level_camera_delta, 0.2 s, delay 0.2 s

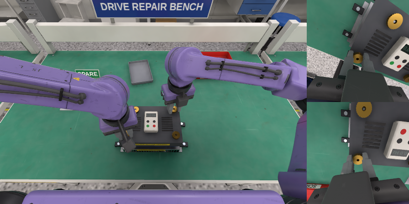R 77 438 272, 1 100 0, -96 1 -28, 23. L -94 439 173, 0 100 0, 96 0 28, 23. Base. Head 0 56. Camera 575, 0 83 57, 100 0 0

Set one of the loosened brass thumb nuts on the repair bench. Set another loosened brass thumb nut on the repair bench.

R500499499500455501491 L500498499500455500491 B500500500 E500500
